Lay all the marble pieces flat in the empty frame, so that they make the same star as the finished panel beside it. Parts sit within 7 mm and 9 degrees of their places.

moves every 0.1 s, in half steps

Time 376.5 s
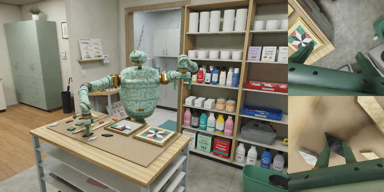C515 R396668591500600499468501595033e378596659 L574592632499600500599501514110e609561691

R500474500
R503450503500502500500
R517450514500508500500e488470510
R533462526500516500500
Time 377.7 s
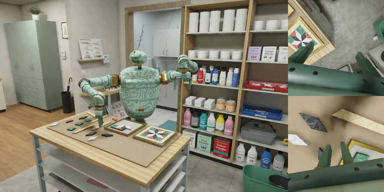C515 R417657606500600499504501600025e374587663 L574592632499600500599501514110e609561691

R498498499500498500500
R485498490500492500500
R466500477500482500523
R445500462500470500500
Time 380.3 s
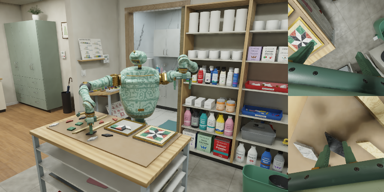C515 R401664594500600499474501597033e376594661 L574592632499600500599501514110e609561691

R518450513500510500500
R537464529500518500500e492474507
R561478545500530500500
R581488558502540499500
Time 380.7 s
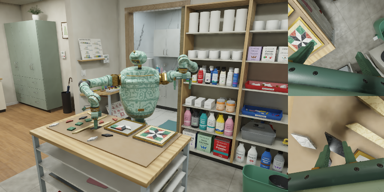C515 R412657602500600498492502600033e374589663 L574592632499600500599501514110e609561691

R594494566502546499500
R600498571502550499500
R602500572501550498500
R602502572501550498500
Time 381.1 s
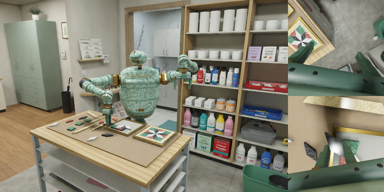C515 R433657617500600498529501596033e376586661 L574592632499600500599501514110e609561691

R594504566500546500500e539482468
R582508560500540500500e542482467
R563510544501530498500
R542514531501520498500
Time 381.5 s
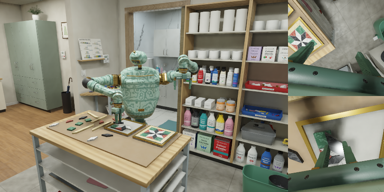C515 R448659627500600498552501586033e384583654 L574592632499600500599501514110e609561691

R521508517502512499500
R508502506500504500500
hold
hold
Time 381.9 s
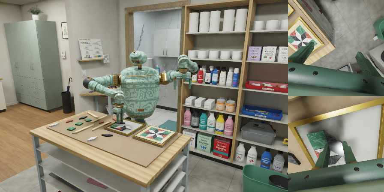C515 R452660630500600499556501583033e386583653 L574592632499600500599501514110e609561691

R498506499
R498512499
R498514501
R501514502
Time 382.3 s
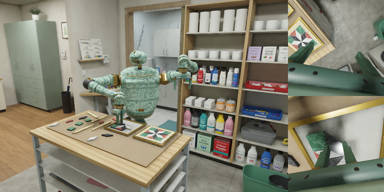C515 R451663629500600499556501583033e386585653 L574592632499600500599501514110e609561691

R499512498
R499508496
R499504498
R500502500500500500510
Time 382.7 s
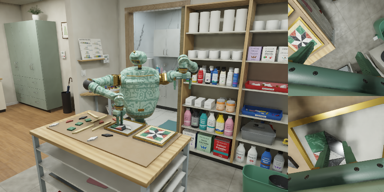C515 R451665629500600499556501583033e387586652 L574592632499600500599501514110e609561691

R501500502500500500507
hold
hold
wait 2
R500474500
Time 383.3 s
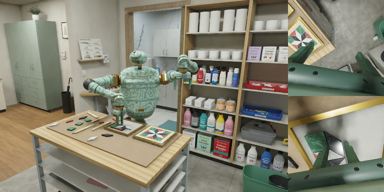C515 R451665629500600499556501583040e387586652 L574592632499600500599501514110e609561691

R496452501
R476460503500494500500
R451482504500488500508
R421494506500482500500
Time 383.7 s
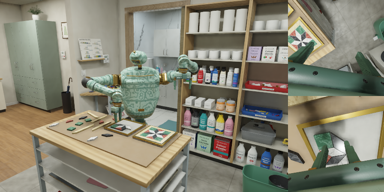C515 R446657629500600499552501585048e381583657 L574592632499600500599501514110e609561691

R394498508500476500500
R378500508500472500500
R370500511501468502500
R368500511501468502500
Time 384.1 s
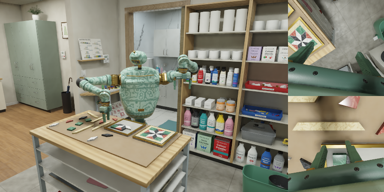C515 R420657631500600498533501594048e364587675 L574592632499600500599501514110e609561691

R365500510501470502500
R365500508501470502500
R365500510500468500500
R365500510500468500500
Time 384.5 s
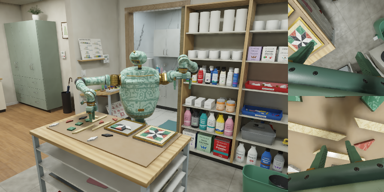C515 R390657633501600499510501600048e355590695 L574592632499600500599501514110e609561691

R365500510501470502500
R367500507501470502500
R367500507501470502500
R367498507499470502500
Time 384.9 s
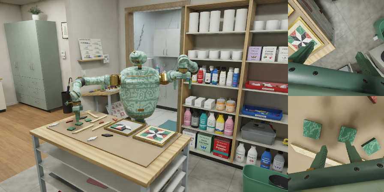C515 R361657635501600500487501599048e352591706 L574592632499600500599501514110e609561691

R365498508499468502500
R365500508499468502500
R369500507499470502500
R379504506501472502500
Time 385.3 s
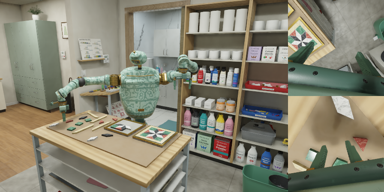C515 R335657636501600499466501594048e353591705 L574592632499600500599501514110e609561691

R393508506501476502500
R420512503499482502500
R444512502499488502500e509498460
R471508500499492502500e505498474
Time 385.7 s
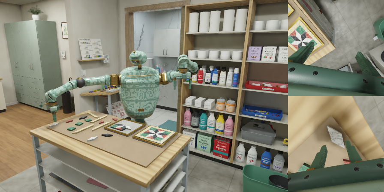C515 R314660638501600500450501587048e355591696 L574592632499600500599501514110e609561691

Re502498491
hold
hold
R498522501
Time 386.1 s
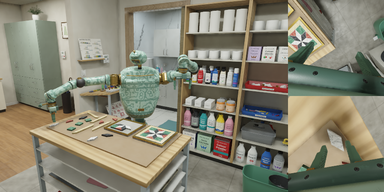C515 R313660638500600499449501586048e355591695 L574592632499600500599501514110e609561691

R498542501
R498538501
R500522500
hold
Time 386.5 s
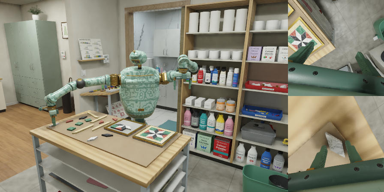C515 R312668638500600499449501586048e356593692 L574592632499600500599501514110e609561691

hold
R500500500
R500500500501500502477
hold
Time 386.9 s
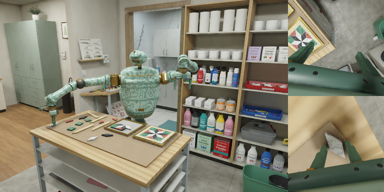C515 R312668638500600499449500586040e356593692 L574592632499600500599501514110e609561691

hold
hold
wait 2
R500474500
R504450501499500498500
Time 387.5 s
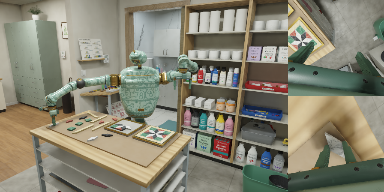C515 R312668638499600499449500586033e356592693 L574592632499600500599501514110e609561691

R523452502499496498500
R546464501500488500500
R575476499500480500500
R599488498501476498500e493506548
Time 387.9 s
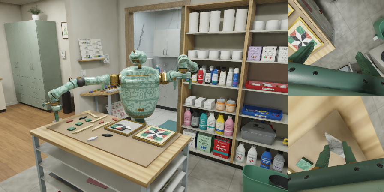C515 R322658637499600499442501581033e353590703 L574592632499600500599501514110e609561691

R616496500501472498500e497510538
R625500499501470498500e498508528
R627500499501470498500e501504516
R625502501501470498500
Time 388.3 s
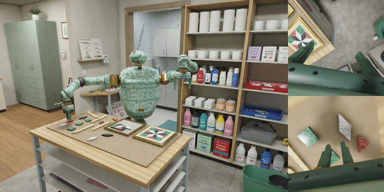C515 R348657637499600499426500567025e352592709 L574592632499600500599501514110e609561691

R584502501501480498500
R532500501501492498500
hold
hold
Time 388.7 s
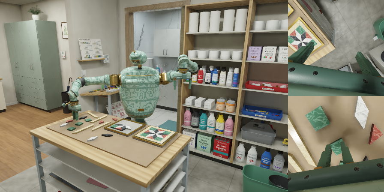C515 R359657637499600499420500560025e352592709 L574592632499600500599501514110e609561691

hold
R498498501
R484498501500506500500
R465500502500512500523
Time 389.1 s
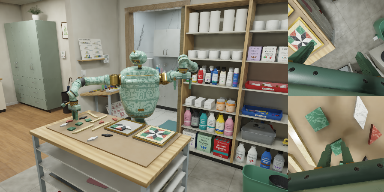C515 R357657637500600499421500561025e352592709 L574592632499600500599501514110e609561691

R443502504500518500500
R428500502500524500500
R423498501498524501500
R430500502498522501500
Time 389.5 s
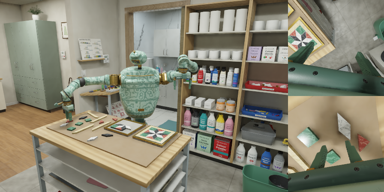C515 R343657637500600499432501573048e352592709 L574592632499600500599501514110e609561691

R443512504501518502500
R461520503501514502500
R481514499
R494504500
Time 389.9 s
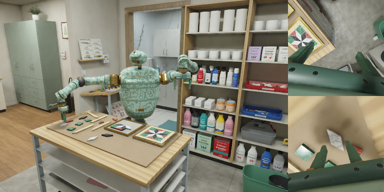C515 R333660638500600499440501580048e352591707 L574592632499600500599501514110e609561691

hold
hold
R501522502
R501542502
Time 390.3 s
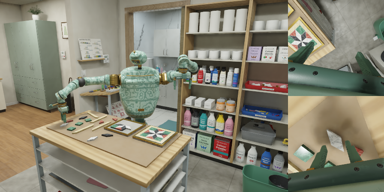C515 R333661638500600499440501580048e352592706 L574592632499600500599501514110e609561691

R500536500
R500522500
hold
hold
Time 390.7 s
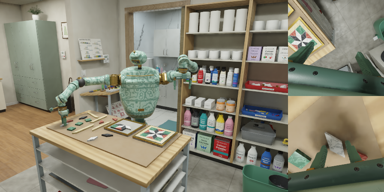C515 R333668638500600499439500580048e353592705 L574592632499600500599501514110e609561691

hold
R500500500500500500477
hold
hold
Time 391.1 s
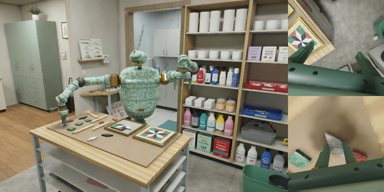C515 R333668638500600499439500580033e353592704 L574592632499600500599501514110e609561691

hold
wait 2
R501474502
R504450501
R525450501500494500500
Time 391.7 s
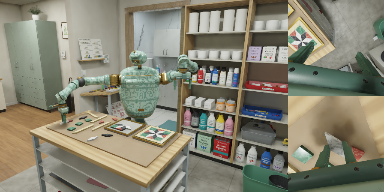C515 R334662638500600499439501579033e352591706 L574592632499600500599501514110e609561691

R550464500500488500500
R579478498500480500500
R604488499501472498500e501504510
R621494500501468498500e502504499
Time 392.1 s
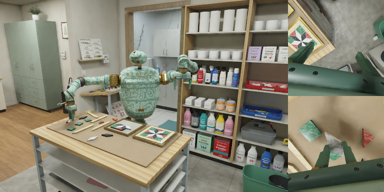C515 R350658637499600499428500570033e352592710 L574592632499600500599501514110e609561691

R629498500500466500500e502500487
R633500499499466498500e503496474
R633502499501466498500
R635500498501464498500
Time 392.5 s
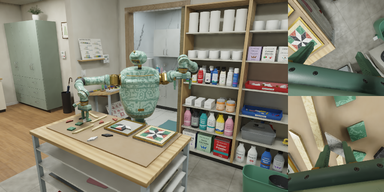C515 R382657637499600499411500546033e353591704 L574592632499600500599501514110e609561691

R635500498501464498500
R634500501499466498500
R634500501500466500500e530482410
R635500498502466499500
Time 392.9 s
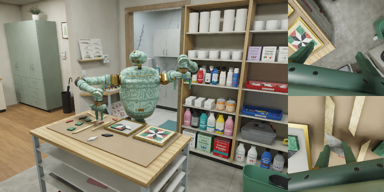C515 R411657637499600499402499521033e358589688 L574592632499600500599501514110e609561691

R632498497501466498500
R635500498499464498500
R631500499499466498500
R623502500499468498500
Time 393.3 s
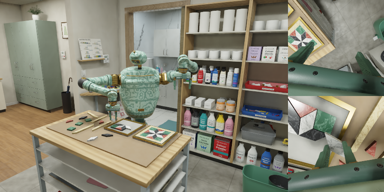C515 R437657637500600499400500498033e372586665 L574592632499600500599501514110e609561691

R608508500501472498500
R584512501499480498500
R556514500499486498500
R529508500
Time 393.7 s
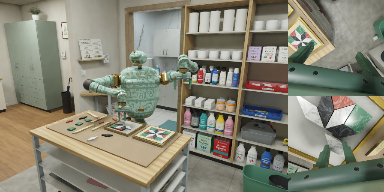C515 R456660637500600499402500481033e387587652 L574592632499600500599501514110e609561691

R509502502
R501500502500500500500
hold
R500500500
R500506500
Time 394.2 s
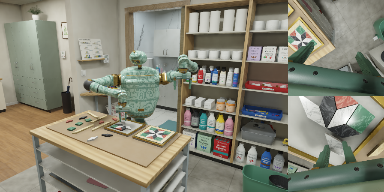C515 R456660637500600499402500481033e388587652 L574592632499600500599501514110e609561691

R498514501500498500500
R498516501e502506499
R498516501e502504499
R498512499
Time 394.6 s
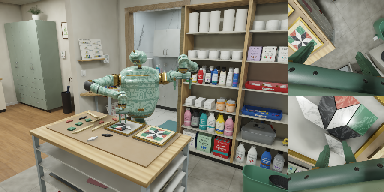C515 R456664637500600499402500480033e388589652 L574592632499600500599501514110e609561691

R499508498
R499502498
R500500500500500500510
R500500500500500500507
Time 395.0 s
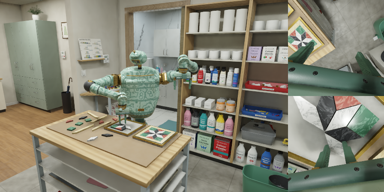C515 R456665636500600499402500480033e388589652 L574592632499600500599501514110e609561691

hold
hold
hold
hold
R500474500
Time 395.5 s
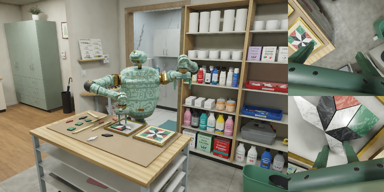C515 R456665636500600499402500480040e388589651 L574592632499600500599501514110e609561691

R497452503
R478462511500504500500
R453482518500506500508
R425494528500510500500
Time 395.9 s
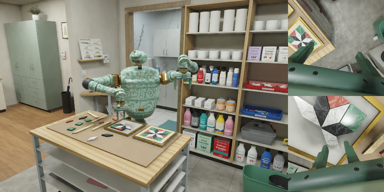C515 R451658638500600499402500483048e382585656 L574592632499600500599501514110e609561691

R400498537500514500500
R386500544500516500500
R382500545501516502500
R389504542501516502500
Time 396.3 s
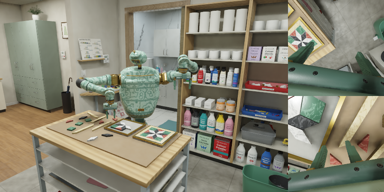C515 R427657646501600498400500494048e363588677 L574592632499600500599501514110e609561691

R402508537501514502500
R425512528501510502500
R447514519501508502500
R472510510
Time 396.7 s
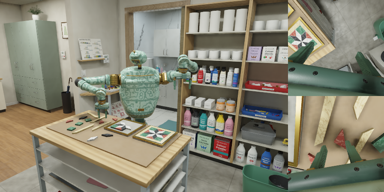C515 R410660653500600498400500503048e354590697 L574592632499600500599501514110e609561691

R490504503
hold
hold
R500522500
